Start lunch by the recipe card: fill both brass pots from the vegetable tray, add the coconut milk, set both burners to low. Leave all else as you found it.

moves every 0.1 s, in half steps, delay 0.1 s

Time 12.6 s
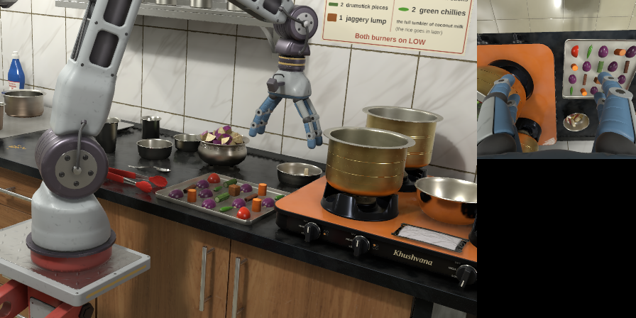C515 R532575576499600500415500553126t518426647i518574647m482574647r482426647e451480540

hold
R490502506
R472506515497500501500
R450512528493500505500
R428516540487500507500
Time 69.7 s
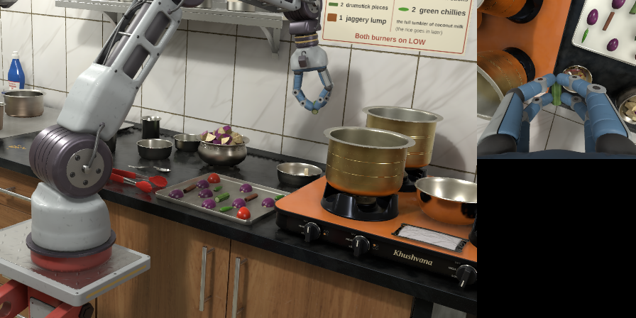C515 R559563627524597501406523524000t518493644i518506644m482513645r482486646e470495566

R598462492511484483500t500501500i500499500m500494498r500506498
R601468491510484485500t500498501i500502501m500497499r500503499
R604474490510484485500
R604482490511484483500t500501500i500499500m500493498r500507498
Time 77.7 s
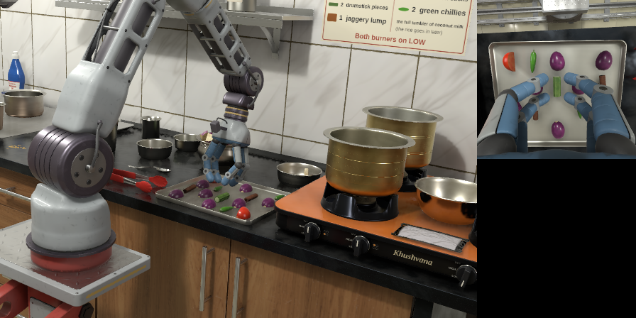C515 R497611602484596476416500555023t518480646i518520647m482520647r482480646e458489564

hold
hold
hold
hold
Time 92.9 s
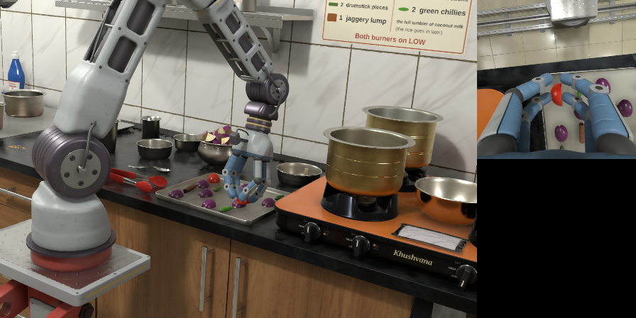C515 R509610574483596477420500560010t518487647i518513646m482516648r482484648e461486551

Rm500495499
Rr500505498
Rm500494498r500506498
Rr500506497
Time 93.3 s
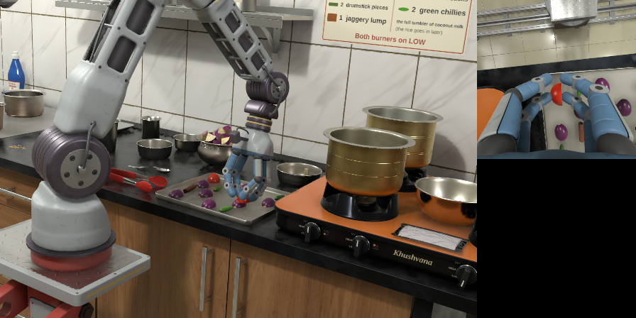C515 R509610574483596477420500560011t518487647i518513646m482516648r482485648e461486551

Rm500493497
Rr500506497
Rm500493497r500507497
Rm500493497
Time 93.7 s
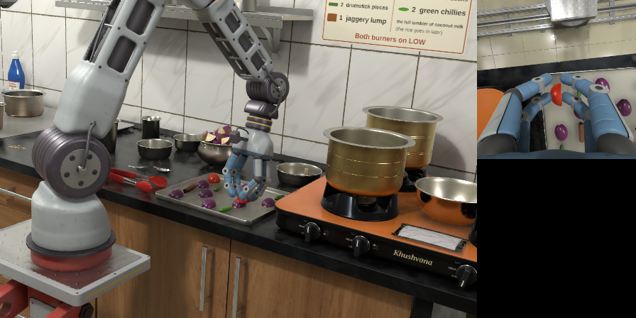C515 R509610574483596477420500560011t518487647i518513646m482515647r482485647e461486551

hold
Rr500508497
R502498501
R504482506501498498500m500492497r500509497
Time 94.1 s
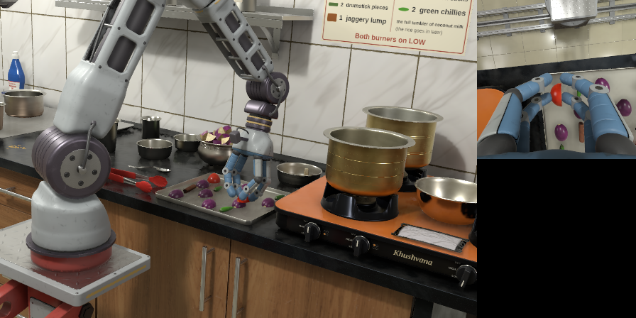C515 R509610574483596477420500560011t518487647i518513646m482515647r482485647e461486551

R507462513503494495500
R521438524507488490500
R541424534509484487500r500510497
R554420539510484485500m500491497
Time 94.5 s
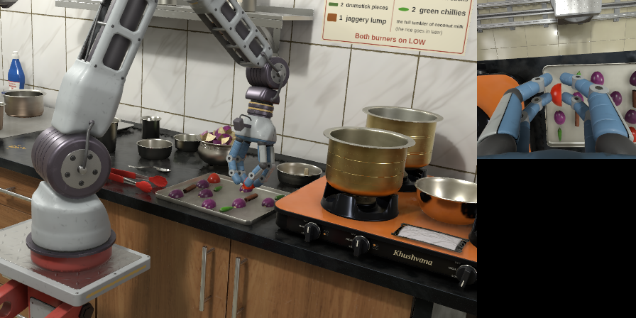C515 R514598579491597480416503554011t518487647i518513646m482515647r482485647e455483548

R564424542510484485500
R570428542510484485500m500491496
R572432543508484484500r500510496
R575436542508482484500r500511496
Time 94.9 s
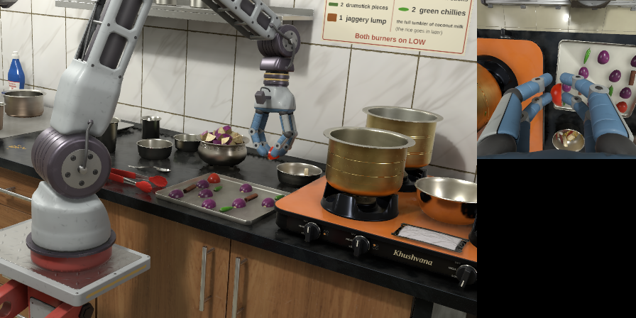C515 R529583588504599486411509544011t518487647i518513646m482515647r482485647e455483548

R578438542510482485500m500490497
R582442542511484483500
R582444542511484483500
R583448544510482485500r500512495
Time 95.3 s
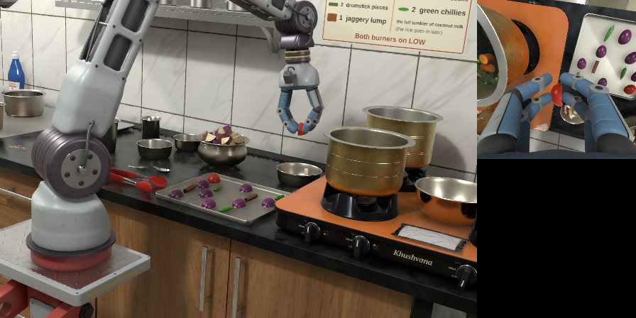C515 R547570597516599494407517533011t518487647i518513646m482515647r482485647e459485551

R586450543510482485500
R588456543511484483500m500489496
R589458541511484483500
R591462542509484482500
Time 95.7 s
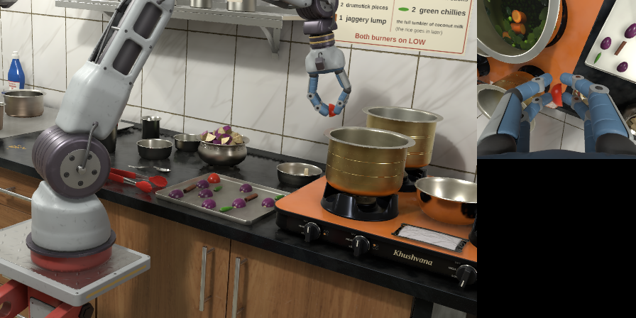C515 R566560606527596504406525523011t518487647i518513646m482515647r482486647e468490555

R595468543509482482500r500512495
R597474543511482483500
R598482541511484483500m500488495
R599496539511484483500r500513495
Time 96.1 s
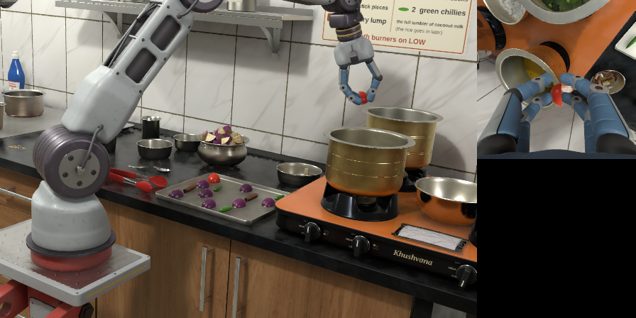C515 R587554615537592514407535513011t518487647i518513646m482515647r482486647e481499560

R599510539510486485500
R596530533507492490500m500488495
R588552526m500487495
R571576516501498498500
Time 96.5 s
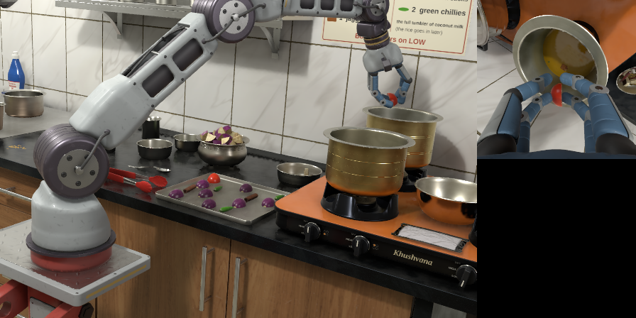C515 R607560622541589521409540509011t518487647i518513646m482514647r482486647e497516565

R551588506
R530578499
R515562497r500514495
R504532496
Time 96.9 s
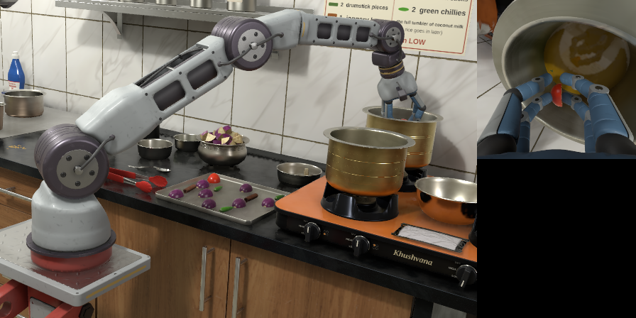C515 R614576622542588521409541508011t518487647i518513646m482514647r482486647e503524567

Rm500486495
hold
Rr500514494
hold
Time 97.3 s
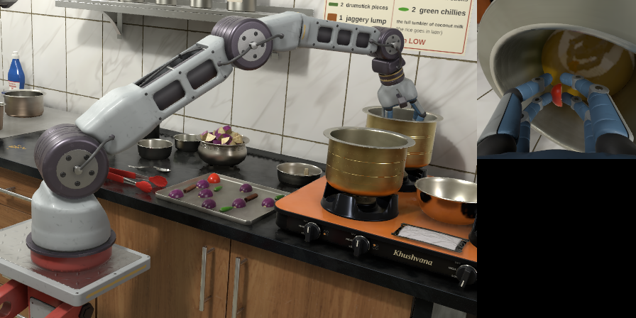C515 R614577622542588521409541508011t518487647i518513646m482514647r482486647e503523567

hold
Rr500515494
Rt500497500i500503500m500488495r500512494
R500498500t500494500i500506500m500492496r500508495
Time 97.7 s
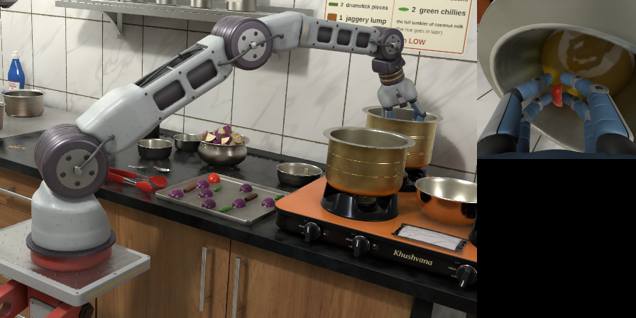C515 R614577622542588521409541508012t518486647i518514646m482514647r482486647e503523567

R500496500t500491500i500509500m500497496r500503495
R500496500t500490500i500511500m500503497r500498496
Rt500492500m500505498r500496497
R500496500m500507499r500494499
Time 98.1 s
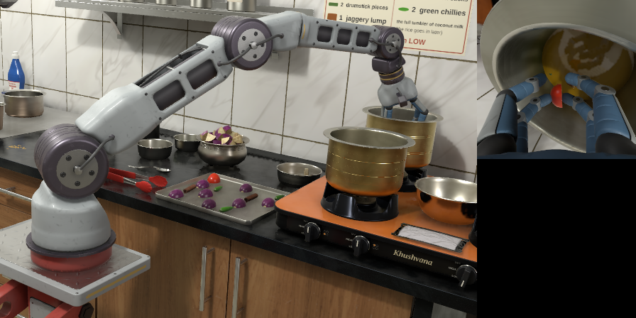C515 R614577622542588521409541508034t518475647i518525646m482517644r482483643e503523567

R500488500m500507501r500492502
R497470501m500507502r500492503
R488452501m500505502r500494503
R469430504500502500500m500504502
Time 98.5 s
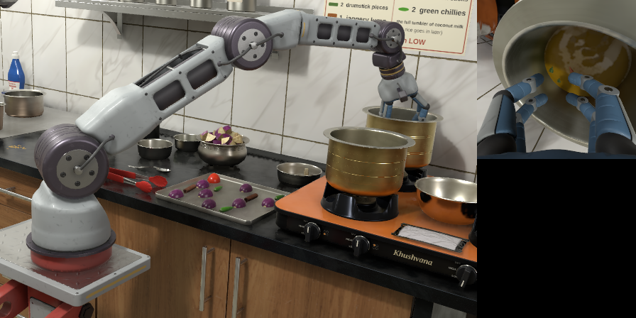C515 R613571622542588521409541508037t518473647i518527646m482525645r482475645e503523567

R447420507499504502500m500502501
R426428509495510509500
R409448512493516514500t500503500i500498500m500498500r500501501
R399468514490518515500t500501500i500499500m500499500r500501500
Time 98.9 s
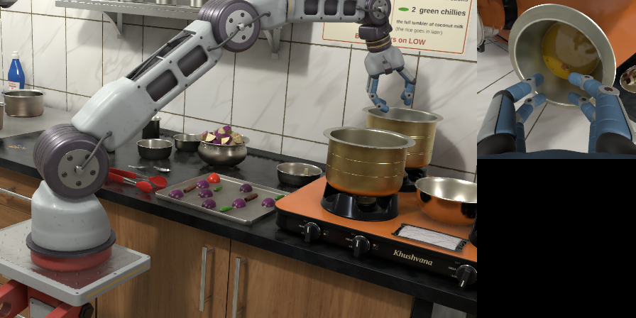C515 R599557624538591516408537514037t518473647i518526646m482527646r482473646e493512567

R394480514490518515500t500505499i500493499m500493499r500506499
R393494513492518516500t500502500i500499500m500499500r500502500
R393500513492518516500i500498500m500498500r500502500
R392508515492518516500t500505499i500494499m500494499r500506499
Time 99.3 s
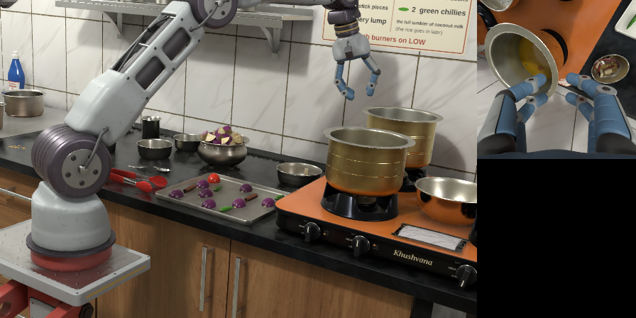C515 R576554627530595506407528524030t518477647i518523646m482523646r482477646e480502568

R393516515491518518500t500501500i500500501m500500501r500501500
R394520514492518516500t500499500
R396526515492518516500i500503501m500503501
R397528513492518516500
